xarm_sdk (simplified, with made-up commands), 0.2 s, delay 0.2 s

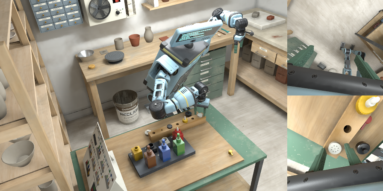R 371 -300 88, -1 0 -100, -97 -25 1, 49. L 368 364 278, 0 0 -100, 0 -100 0, 110. Base. Camera 966 -1540 1238, -54 62 -58, 80 60 -10
right.set_servo_cartesian([371.1, -299.9, 87.8, 179.6, -0.1, -75.6])
right.set_gripper_position(380)
left.set_servo_cartesian([367.7, 363.9, 277.6, 180.0, 0.0, 0.0])
left.set_gripper_position(850)
base.move(0.0, 0.0, 0.0)

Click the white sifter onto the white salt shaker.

right.set_servo_cartesian([371.0, -301.5, 81.1, 179.4, -0.3, -75.6])
right.set_gripper_position(0)
left.set_servo_cartesian([367.7, 363.7, 277.7, 180.0, 0.0, 0.0])
